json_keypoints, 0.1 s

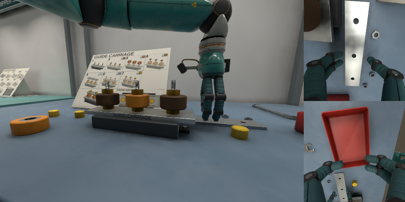R 424 -290 120, -6 0 -100, -100 -1 6, 46, tips 0 -32 130, 12 31 130, -12 31 131. L 503 -41 33, 1 -1 -100, 100 2 1, 59, tips 0 40 146, 12 -36 147, -12 -36 147. Base. Camera 182 25 102, 95 27 -14, 27 -96 0
{"right": {"points": [430.9, -289.5, 239.5, 457.0, -289.4, 117.8, 390.9, -290.2, 121.6], "thumb": [0.0, -32.4, 129.6], "index": [11.5, 31.0, 130.2], "middle": [-11.5, 30.9, 130.7]}, "left": {"points": [502.5, -39.5, 152.6, 542.7, -39.9, 32.8, 463.6, -41.3, 32.4], "thumb": [0.0, 40.3, 145.7], "index": [11.5, -36.0, 146.5], "middle": [-11.5, -35.8, 146.5]}, "base": [0.0, 0.0, 0.000]}

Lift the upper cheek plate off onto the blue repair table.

{"right": {"points": [431.2, -289.3, 239.2, 457.1, -289.2, 117.5, 391.4, -290.0, 121.3], "thumb": [0.0, -32.3, 129.6], "index": [11.5, 30.4, 130.1], "middle": [-11.5, 31.8, 130.4]}, "left": {"points": [502.5, -39.6, 149.1, 540.7, -39.9, 29.3, 465.6, -41.2, 28.9], "thumb": [0.0, 37.7, 146.0], "index": [11.5, -35.8, 146.6], "middle": [-11.5, -36.2, 146.5]}}
